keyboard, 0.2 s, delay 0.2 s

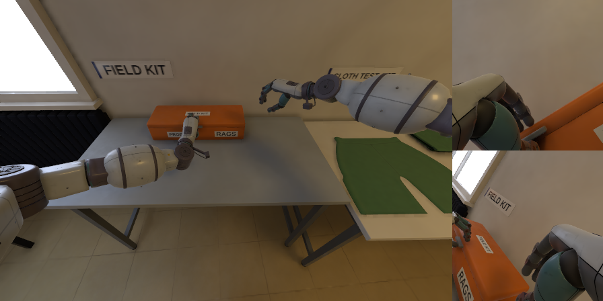R 186 376 670, -36 86 36, -61 -51 61, 30, tips 21 33 154, 30 83 155, 6 83 155. L -159 515 699, -1 55 84, 1 84 -55, 25, tips 21 -36 153, 30 -81 155, 6 -81 155. Base. Head 0 45. Camera 1446, 0 71 71, 100 0 0

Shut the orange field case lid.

L> f3 x2 index 0 1 -1
